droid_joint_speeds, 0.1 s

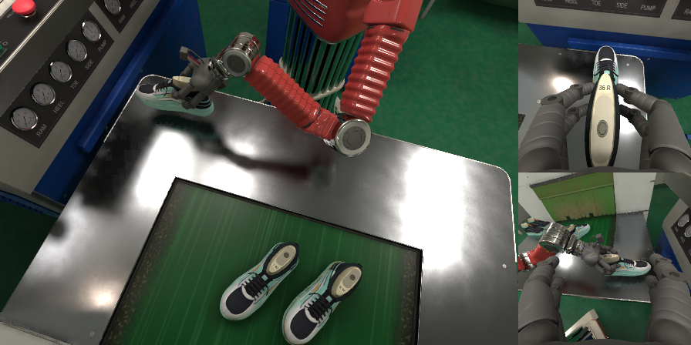R joints 60 30 -31 135 64 -81 120, 471 -14 321, 46 74 -49, 79 -59 -17, 126, tips 18 -74 147, 18 74 147, -18 74 147, -18 -74 147. L joints 43 35 -36 121 -136 76 -76, 569 101 122, 56 -45 -69, -63 -78 0, 24, tips 18 21 144, 18 -19 144, -18 -27 145, -18 27 145. Torso joints 321. Camera 654 645 753, -22 -33 -92, -88 48 4

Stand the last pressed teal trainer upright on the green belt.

[0.00, 0.00, 0.00, 0.00, 0.00, 0.00, 0.00, 0.00, 0.000, 0.000, 0.000, 0.000, 0.000, 0.000, 0.000, 0.000, 0.000, 0.000, 0.000, 0.000, -0.04, 0.34, 0.28, -0.02, 0.22, -0.07, -0.02, 0.93, 0.000, 0.000, 0.000, 0.000, 0.000, 0.000, 0.000, 0.000, 0.000, 0.000, 0.000, 0.000, 0.000]
